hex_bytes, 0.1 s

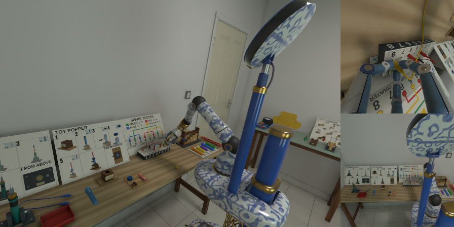R 54 648 1316, -60 75 -29, -69 -66 -29, 14, tips 0 -17 146, 13 6 145, -13 6 145. Base. Camera 711, 4 29 96, 99 -13 0

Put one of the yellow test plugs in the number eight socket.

8038068018137FB7FDFFF80081C7EC7D67EA7E38247EC7E0800800800
